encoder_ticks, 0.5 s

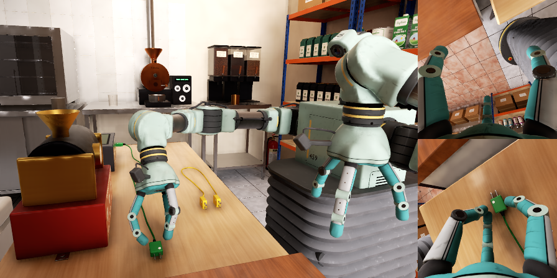R joints 94 2 -88 49 -90 85 -97, 614 112 886, -2 52 -85, 45 -76 -48, 23, tips 0 -7 146, 37 22 147, -7 5 146. L joints 106 64 -70 127 -121 146 -79, 332 307 986, 0 0 -100, 0 -100 0, 142, tips 0 82 147, 71 -41 147, -71 -41 147. Torso joints 222. Base. Camera 724 638 1209, -35 -91 -22, -93 36 1
3114,2068,1045,2607,1021,3015,944,23,0,-7,146,37,22,147,-7,5,146,3252,2778,1252,3493,669,3714,1146,142,0,82,147,71,-41,147,-71,-41,147,222,0,0,2048

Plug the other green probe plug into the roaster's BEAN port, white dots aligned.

3110,2076,1022,2681,970,2946,1103,21,0,-7,146,37,22,147,-5,3,145,3252,2778,1252,3493,668,3714,1146,142,0,82,147,71,-41,147,-71,-41,147,222,0,0,2048
